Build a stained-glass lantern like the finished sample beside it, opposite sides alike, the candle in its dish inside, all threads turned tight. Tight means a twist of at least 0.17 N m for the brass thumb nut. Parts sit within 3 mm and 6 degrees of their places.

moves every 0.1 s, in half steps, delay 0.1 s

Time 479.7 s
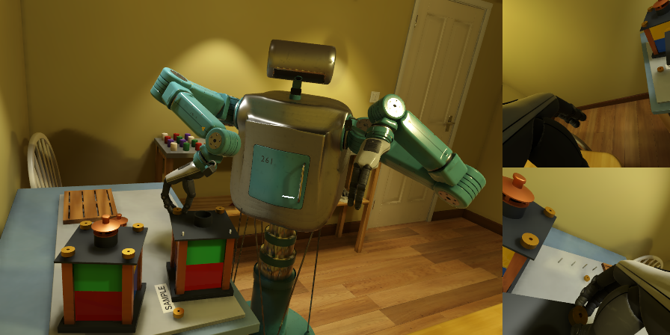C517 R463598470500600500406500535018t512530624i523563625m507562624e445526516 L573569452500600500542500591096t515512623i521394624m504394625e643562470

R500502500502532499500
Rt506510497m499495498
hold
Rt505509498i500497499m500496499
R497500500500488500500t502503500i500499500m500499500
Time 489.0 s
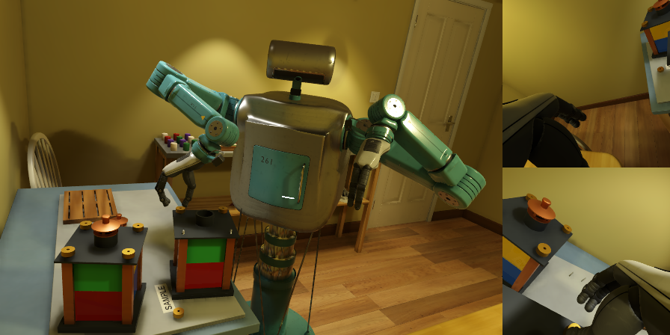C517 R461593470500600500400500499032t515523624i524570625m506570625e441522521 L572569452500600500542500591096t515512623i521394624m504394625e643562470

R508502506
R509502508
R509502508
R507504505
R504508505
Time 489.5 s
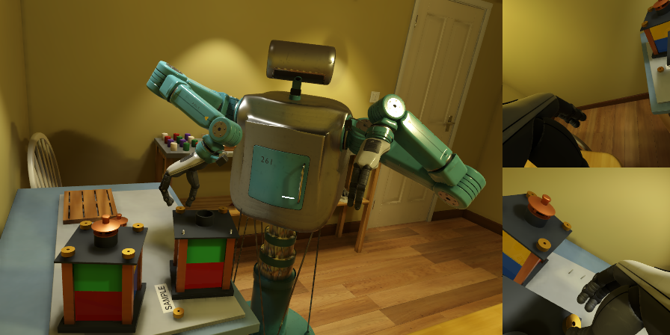C517 R463593472500600500400500498032t515523624i524570625m506570625e441522520 L572569452500600500542500591096t515512623i521394624m504394625e643562470

R503512503
R501512502
R501512502
R501512502
R500512500
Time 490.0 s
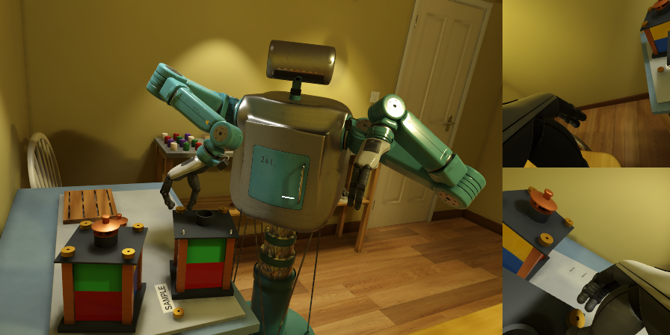C517 R464596472500600500400500499032t515523624i524570625m506570625e441523520 L572569452500600500542500591096t515512623i521394624m504394625e643562470

R500512500
R500508500
R500504500
hold
hold
hold
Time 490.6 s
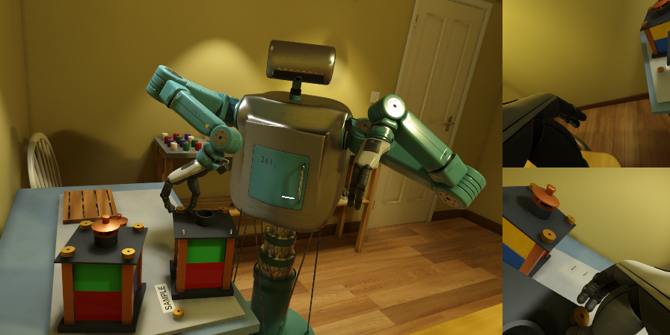C517 R464599472500600500400500499032t515523624i524570625m506570625e441525519 L572569452500600500542500591096t515512623i521394624m504394625e643562470

R500500500499486498500
R500500500499464498500
R500500500500432500500e467486535
R498500501500404500500
R498498501500392500500e438490572
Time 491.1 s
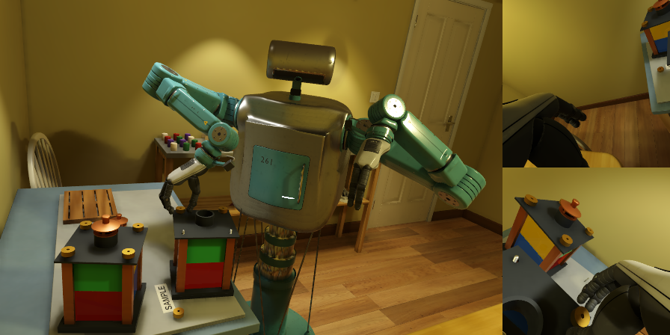C517 R464599472500600500407500463032t515523624i524571625m506570625e437523523 L572569452500600500542500591096t515512623i521394624m504394625e643562470

R500500500500388500500
R500500500500388500500e439506586
R500500500502390499500
R500500500500400497500e462508570
R500500500499412498500e483494545
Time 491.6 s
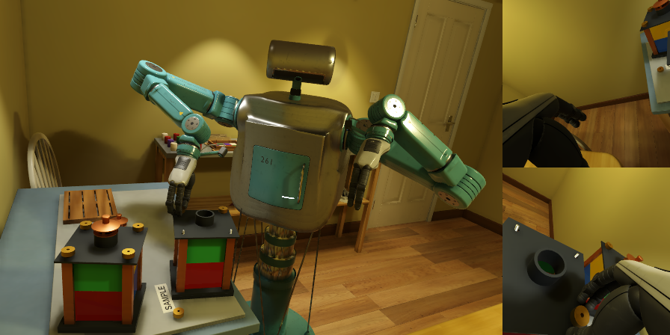C517 R464599473500600501483501401032t515523624i524571625m506570625e421523543 L572569452500600500542500591096t515512623i521394624m504394625e643562470

R500498500499430498500
R499498498499460498500
hold
hold
hold
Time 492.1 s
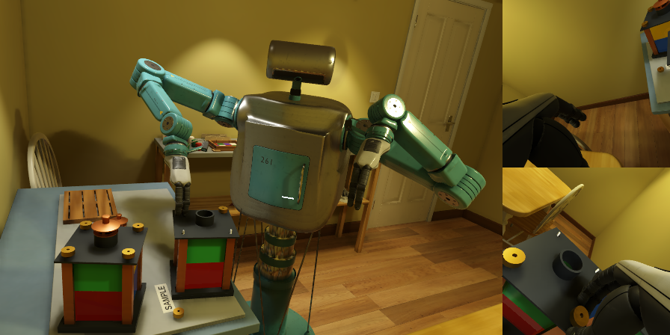C517 R464599473500600500524500403032t515523624i524571625m506570625e418522550 L572569452500600500542500591096t515512623i521394624m504394625e643562470

Rt500504500i500498500m500496500
R501502502t500510500i500492500m500490500
Rt500511500i500489500m500489500
Rt500504500i500490500m500494500
Rt500498500i500498500m500500499
Rt501512496i499497498m500493496
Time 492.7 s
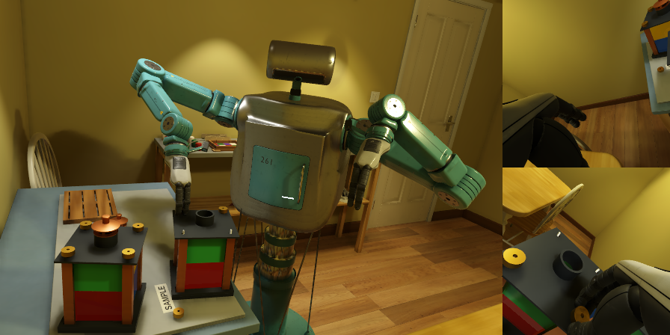C517 R464599473500600500524500403019t515529625i524562626m506563627e418523550 L572569452500600500542500591096t515512623i521394624m504394625e643562470

Rt502525491i498492496m499488494
Rt502525491i498491497m499487495
Rt502522492
Rt502521493
R499500498500502500500
R499500498500510500500t501521493m500489495e496516498
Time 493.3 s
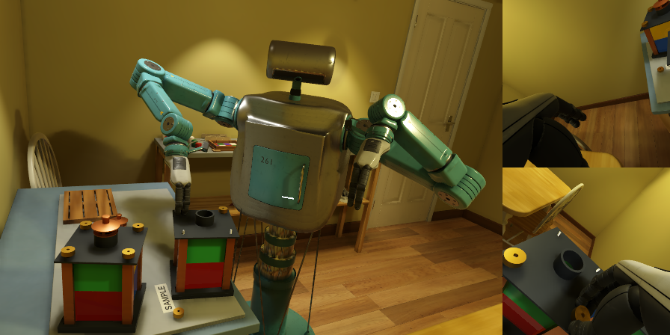C517 R464599473500600500524500403016t516531624i523562625m505562625e418523550 L572569452500600500542500591096t515512623i521394624m504394625e643562470

R500500500500520500500e493526498
R500500500500526500500
R500500500500528500500
R500500500500528500500t503523492i499491497m500488495
R499500498500526500500t505526490i498489496m500486494
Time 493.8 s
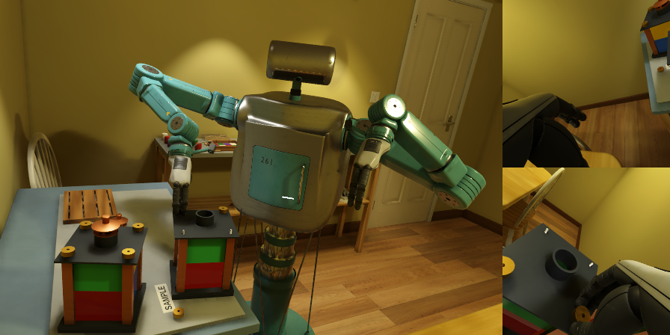C517 R464599473501600500504500400016t513531624i524562625m505562626e417526550 L573569452500600500542500591096t515512623i521394624m504394625e643562470

R499500498501526502500t506528489i498488496m500484493
R499500498501526502500t507530488
R500500500500528500500i498488496
R500500500500528500500t509530488
R500500500500528500500
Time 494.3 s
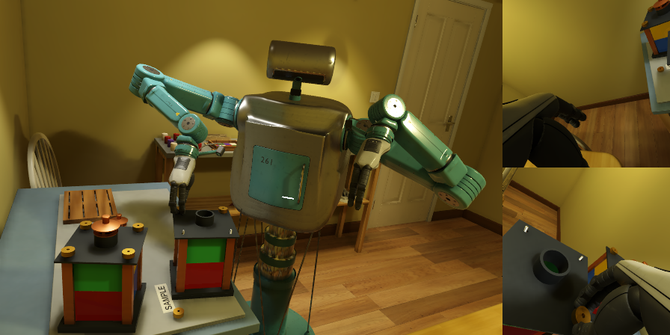C517 R465599473501600500480500402015t510532624i524560625m506563626e419526546 L572569452500600500542500591096t515512623i521394624m504394625e643562470

R499500498500526500500t512530488i497490496m499483492
R497500500500516500500
R500500500500500500500t514528488i497491496
hold
hold
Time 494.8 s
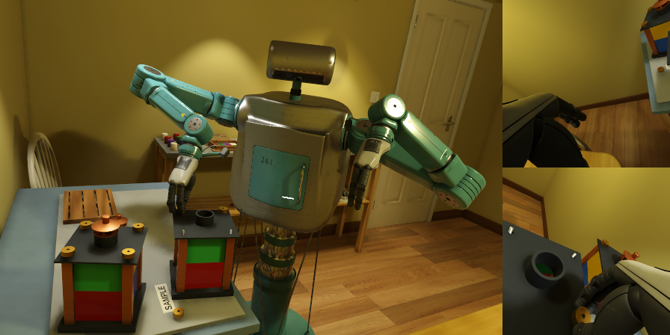C517 R465599473500600500469500405015t509531624i524560624m507563626e420526543 L572569452500600500542500591096t515512623i521394624m504394625e643562470

Rt514529488
hold
Rt513526490m499485493
Rt506512497i499496499m499493498
R500500500t499500500i500501500m499500500
Rt500499500m500501500
Rt500499500i500502500m500502500
Rt501498500i500502500m500502500
Rt501497500i500504500m500504500
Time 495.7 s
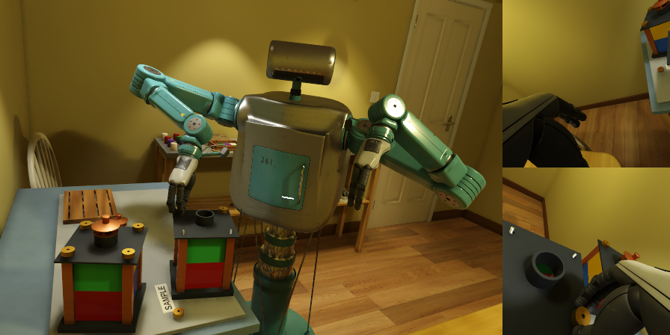C517 R465599473500600500469500405020t509529624i524563625m507565626e420526543 L572569452500600500542500591096t515512623i521394624m504394625e643562470

Rt504495500i500506500m500505499
Rt504497500
Rt504499500i500502500m500501499
Ri500500501m500499500
Rt502501500
hold
